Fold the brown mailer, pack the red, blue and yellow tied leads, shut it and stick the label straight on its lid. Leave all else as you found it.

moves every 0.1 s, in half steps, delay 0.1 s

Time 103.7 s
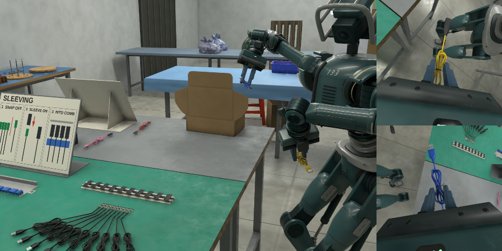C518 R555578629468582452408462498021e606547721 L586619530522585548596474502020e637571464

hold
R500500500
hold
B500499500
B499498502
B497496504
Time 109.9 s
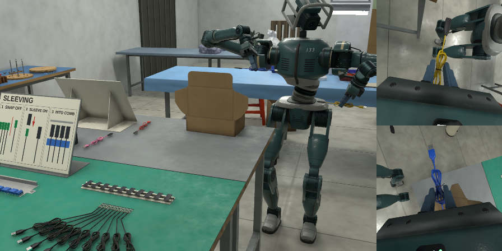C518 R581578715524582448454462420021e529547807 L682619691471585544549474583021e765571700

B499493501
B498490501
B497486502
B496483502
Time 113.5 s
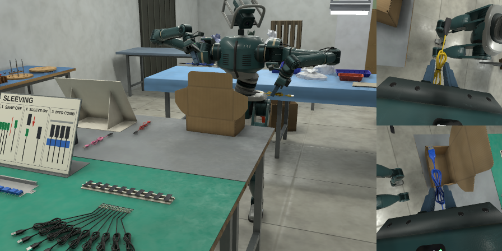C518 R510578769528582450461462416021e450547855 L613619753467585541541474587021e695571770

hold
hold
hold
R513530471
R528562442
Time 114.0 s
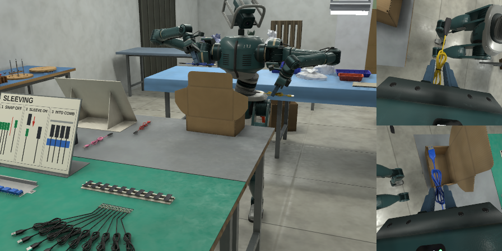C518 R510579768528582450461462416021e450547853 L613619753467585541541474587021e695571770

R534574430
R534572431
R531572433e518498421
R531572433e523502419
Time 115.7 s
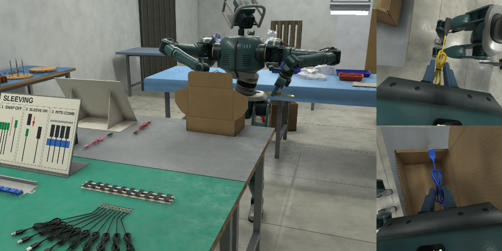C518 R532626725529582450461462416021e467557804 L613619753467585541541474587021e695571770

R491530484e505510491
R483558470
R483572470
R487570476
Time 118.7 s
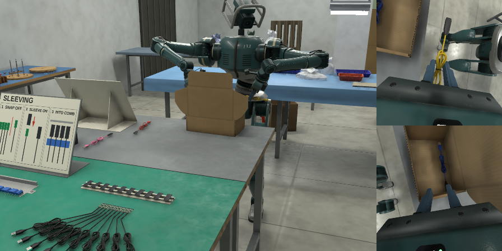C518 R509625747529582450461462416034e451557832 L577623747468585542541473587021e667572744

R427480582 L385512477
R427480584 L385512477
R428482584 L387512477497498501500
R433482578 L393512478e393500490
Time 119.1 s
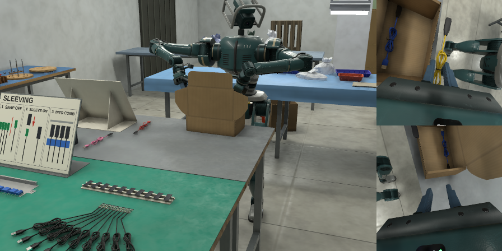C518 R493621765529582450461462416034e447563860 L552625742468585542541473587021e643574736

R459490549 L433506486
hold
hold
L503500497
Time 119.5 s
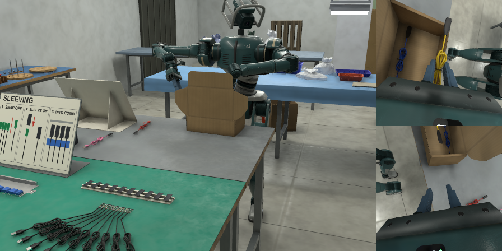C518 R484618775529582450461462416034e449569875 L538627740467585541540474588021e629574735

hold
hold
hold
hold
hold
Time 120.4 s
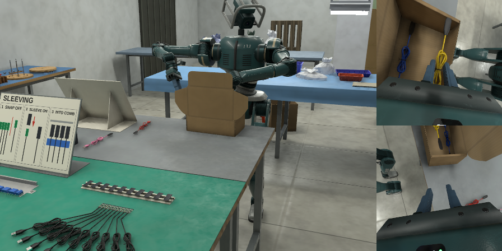C518 R484618775528582450461462416034e449569875 L536640736467585541540473587021e625581735

L498582495
L500570500
L502540501
L502514501
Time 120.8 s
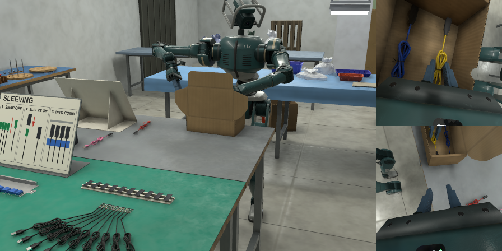C518 R484618775528582450461462416034e449569875 L536654736467585541540473588021e623588737

hold
hold
L500498500500500500513
hold
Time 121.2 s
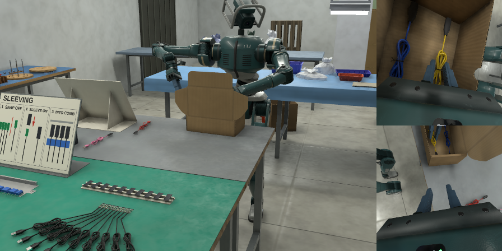C518 R484618775529582450461462416034e449569875 L536655736467585541540474588021e623589737

hold
L500500500
L501496498
L508468490
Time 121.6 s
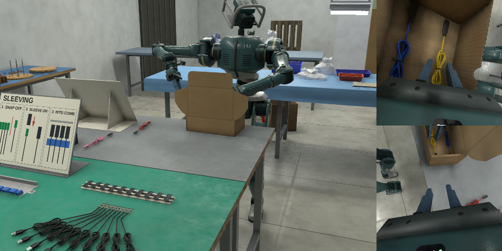C518 R484618775529582450461462416034e449569875 L536655736467585541540474588034e623589737

L514436484
L514416484
R494500498501504498500 L512408492
R468506477503524492500 L520410499
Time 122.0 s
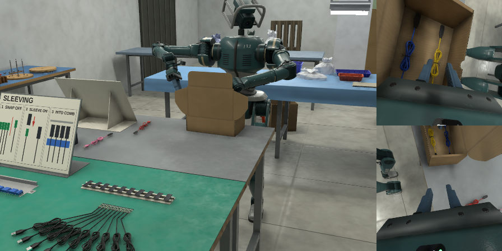C518 R484618775528582450460463416034e449569875 L539638732467585540540474588034e627580735

R439512456507548486500 L533420508e542452496
R426514447508560484500e494484464 L554438516
R423514448508562484500e493478466 L573456521
R425512449506562483500 L591474525
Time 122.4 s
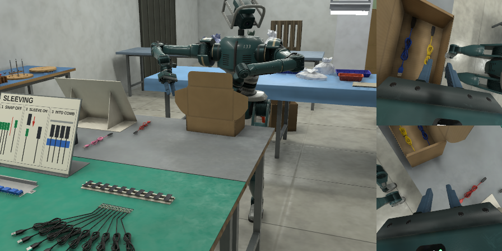C518 R471621766518582446430472434034e448567871 L548624735467585540540474588034e635573735

R425514449508562484514 L602490529
R425516449508564484500 L610494532503500499500
R426514452507562486500 L610494530
R426516452507562486500 L610494530
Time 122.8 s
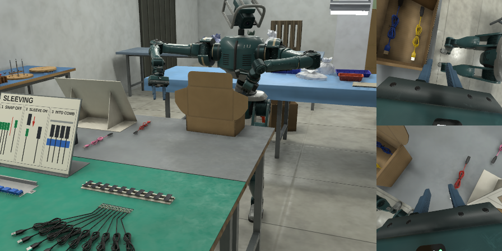C518 R455624755503584446405486472048e447563860 L570621741467585540540474588034e657571740

R424516451508562484500e505484429 L610494530
R426516452508562484500e509482429 L610494530
R433512456506558485500 L610494530
R458508474503536491500 L610494530
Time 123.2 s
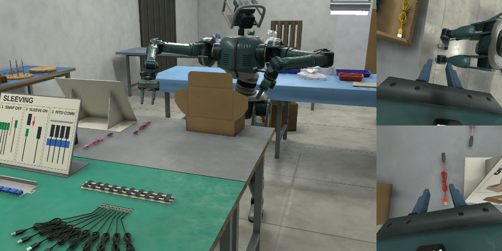C518 R438628745490588453402498517048e448560845 L594620747467585540540474588034e679571752

R486502493 L602496529502502501500
L563498519
R500500500 L521500506
hold
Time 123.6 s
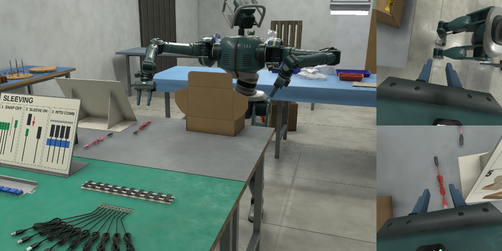C518 R435628743487588455404500527048e449559840 L612619752467585541540474588034e694571769

hold
hold
hold
hold
R500536496
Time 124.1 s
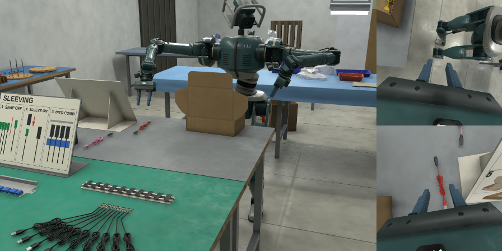C518 R435628742487588455404500527048e449560840 L611619752467585541540474588034e694571769

R499570491
R497582486
R497576486
R499568487
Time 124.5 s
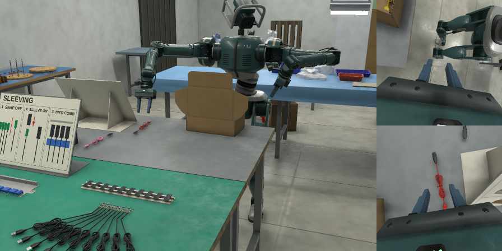C518 R435640741488588455404500527048e449564835 L611619752467585541540473588034e694571768

R497560484
R496552482
R496544482
R495524490
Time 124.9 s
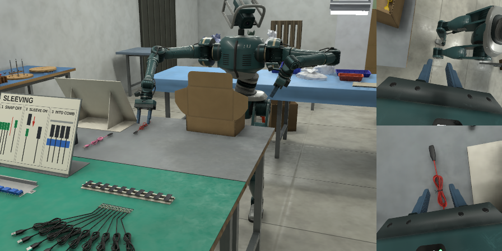C518 R434654737488588455404500527048e451571828 L611619752467585541540474588034e694571768

R497506497
R500500500
R500500500500500500460
R500500500500500500460
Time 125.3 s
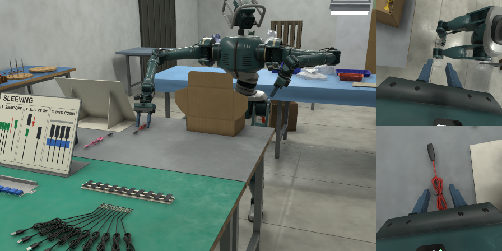C518 R434657736488588454404500527048e452573826 L611619752467585541540474588034e694571768

R500500500500500500460
R500500500500500500463
hold
hold
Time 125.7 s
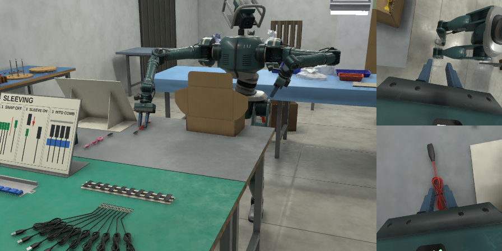C518 R434657736488588454404500527021e452573826 L611619752467585541540474588034e694571768

hold
hold
R501470503e495478507
R504440506e494460517
R513430517500498500500
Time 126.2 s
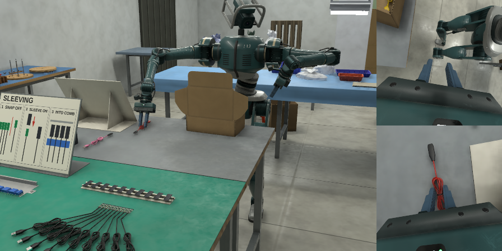C518 R434655736488588455404500527020e452571827 L611619752467585541540473588034e694571768

R524440532502494501500
R538446548500492500500e481484568
R549452563500488500500e482492585
R558458573500486500500
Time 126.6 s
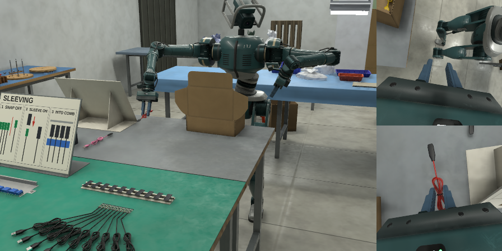C518 R439641743489588454403500524020e449564838 L611619752467585541540473587034e694571768

R569462574501484498500
R578470565501478498500
R587476553502472501500
R598482540502468501500
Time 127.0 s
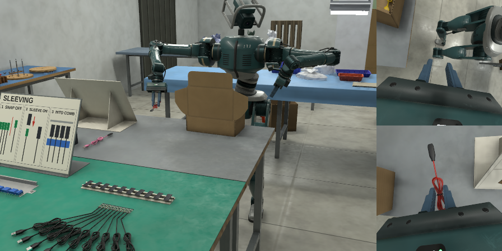C518 R456632759496588453400500508020e446564858 L611619752467585541541473588034e694571768

R607486529501464498500
R607490512501460498500e500492487
R607494493500456500500e501484458
R602496472500456500500e504476431
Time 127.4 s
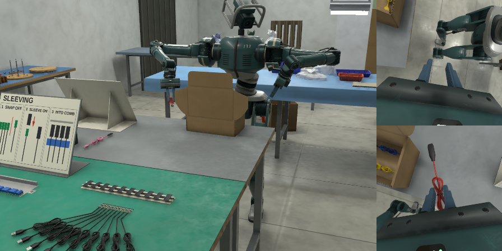C518 R475629764507588453401500485020e447564859 L611619752467585541540474588034e694571768

R598496455501456498500
R592496442501454498500
R592498436500454500500
R591498431498454499500
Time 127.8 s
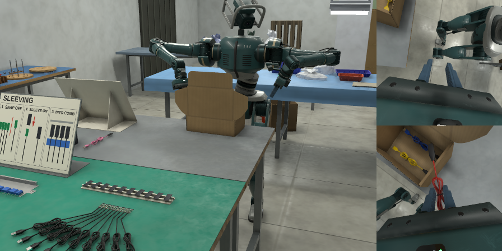C518 R497628755522588459412500452020e448559841 L611619752467585541540473588034e694571768

R591496431498454499500e541496396
R589496433498454499500
R589496433500454500500
R589498433500454500500
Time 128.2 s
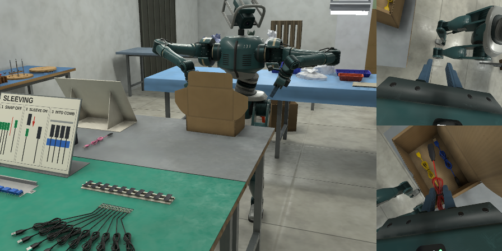C518 R519628739536588471437500422020e460560812 L611619752467585541540474588034e694571768

R582498439498458499500
R552498462499474497500
hold
R498498499498500499500
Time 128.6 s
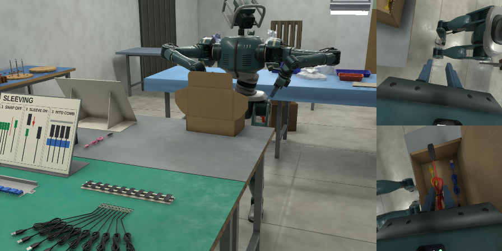C518 R534628728543588481458501409020e469564801 L612619752467585541541473588034e694571768

hold
hold
R495542496
R495584492
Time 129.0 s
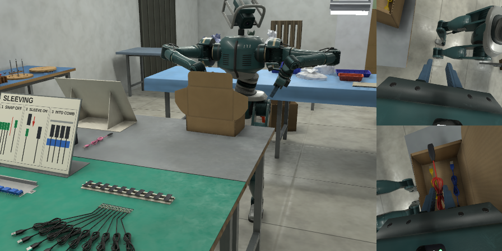C518 R533628728543588480458500409020e469564801 L611619752467585541541474588034e694571768

R495598490
R495590490e516542487
R496580494e515538488
R497568497
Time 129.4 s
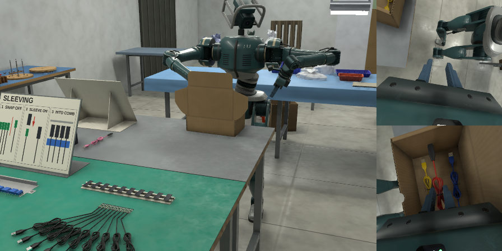C518 R532646726543588481458501409020e472574798 L611619752467585541540474588034e694571768

R499540497
R499512497
hold
hold
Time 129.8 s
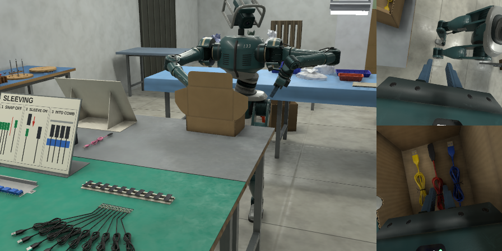C518 R532656726543588480458500409020e473580797 L611619752467585541540474588034e694571768

hold
hold
R500498500
hold
R500498500
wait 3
R500500500500500500515 L449466507511488528517
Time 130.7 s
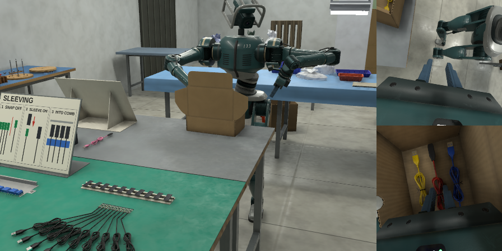C518 R532655726543588480458500409020e473579797 L611619752467585541540474588034e694571768

R499496502 L398430511522476557500
R490468505 L389410500527470565500
R481438510 L398400482528464564500
R481418512 L410394460529458560500
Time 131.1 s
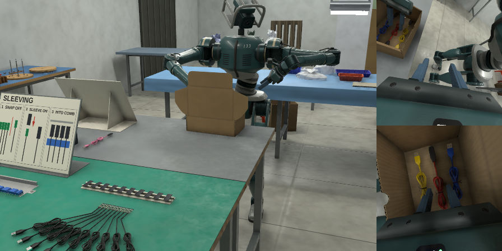C518 R530649727543588480458500409035e471575799 L589601752427554542533474591051e694571768

R481414516 L423392442531454556500
R475416523501500503500 L442398419531450550500
R467418532503500503500 L456406401532446546500
R454426545503498503500 L473420383534442540500
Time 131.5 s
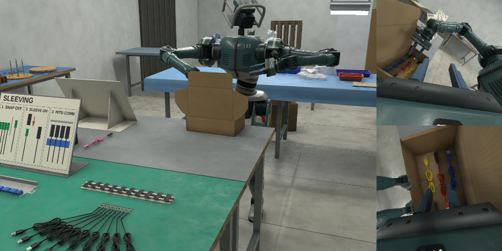C518 R524630732541589481458500409035e464565806 L576579735403514518511461591051e692573766

R442436553502498505500e461458560 L488434372539440533500e494500487
R434440559504500506500 L502452360541438528500
R432442558504500506500 L515472354543438522500
R430444540504500508500 L529494353545438517500
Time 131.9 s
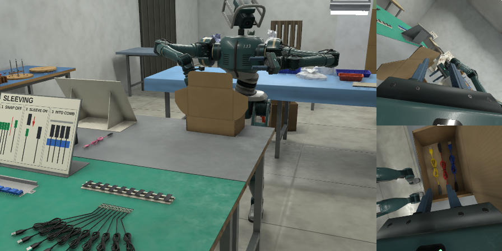C518 R512618742538591482458500409035e458559817 L575569710402495480487439578051e691573764

R427444518504498508516 L538512356549440512500
R428446493504498506500 L543530367553444507500
R431448473504500506500 L547546379552446502500
R432446458504500506500 L549560395554450499500
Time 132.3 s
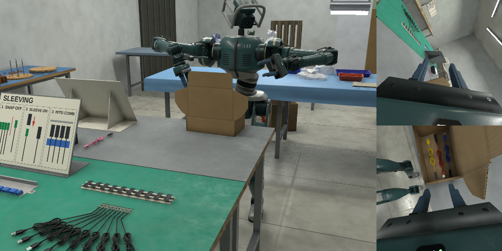C518 R495604743533593485458500409051e455554824 L584575678422507438465413534051e685566758

R432446447502500505500 L550574410557454495500
R436450447502500505500 L546574432555460495500
R441458451502500507500e537476452 L537570452553466494500
R452464457 L531564467550472493500e438416484
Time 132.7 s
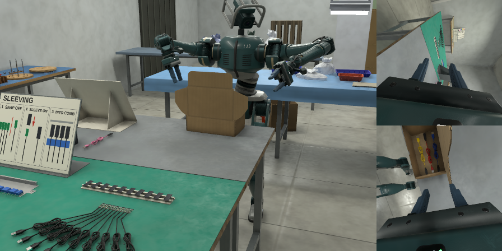C518 R481593732530595487458501409051e461550814 L592590662443538427459410485051e676550753

R471478474 L524550481543478494500e443434487
R490494492501500503500 L515542493537484497500e462470488
L509538499535488498500e482508485
L506542502537488497500e492534480
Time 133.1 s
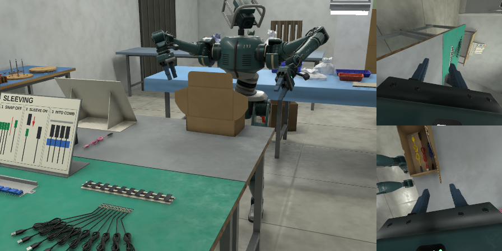C518 R477590729528595487459500409051e465549811 L596599660453558433460419458051e668542751

L500548511550488497500e486546474
L494548523559488501500e477546470
L492530521540494500500e482530480
L497510509
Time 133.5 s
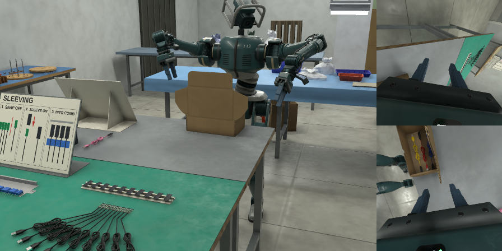C518 R477590729528595487458500409051e465548811 L596609662459579455464440428051e665550746

L499500502502500501500
hold
hold
hold
hold
